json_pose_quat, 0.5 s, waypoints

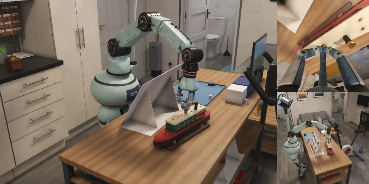R 585 -275 146, -4 -12 -99, 98 21 -6, 3, tips 0 -11 147, 5 3 147, -10 6 147. Base. Camera 1089 -1441 719, -52 77 -37, 84 55 -2
{"arm": {"position": [0.585, -0.275, 0.146], "rotation": [0.022, 0.628, 0.776, -0.056], "gripper": 0.003, "thumb": [0.000, -0.011, 0.147], "index": [0.005, 0.003, 0.147], "middle": [-0.010, 0.006, 0.147]}, "base": [0.000, 0.000, 0.000]}

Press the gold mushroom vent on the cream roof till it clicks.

{"arm": {"position": [0.585, -0.275, 0.129], "rotation": [0.019, 0.628, 0.776, -0.057], "gripper": 0.000, "thumb": [0.000, -0.003, 0.145], "index": [-0.001, -0.001, 0.144], "middle": [-0.002, 0.001, 0.144]}}
